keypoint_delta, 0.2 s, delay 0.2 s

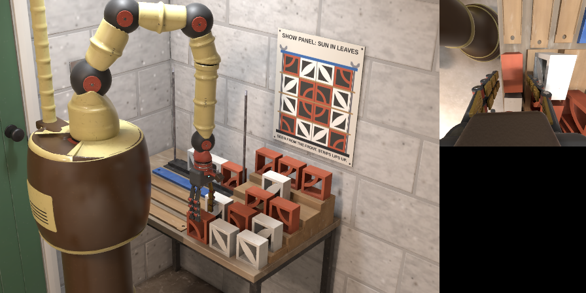R -49 1140 1938, 0 100 0, 66 0 75, 69. Base. Camera 1255, 0 41 91, 100 -1 0

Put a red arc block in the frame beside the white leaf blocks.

R500521500500500501500499500 B500500500
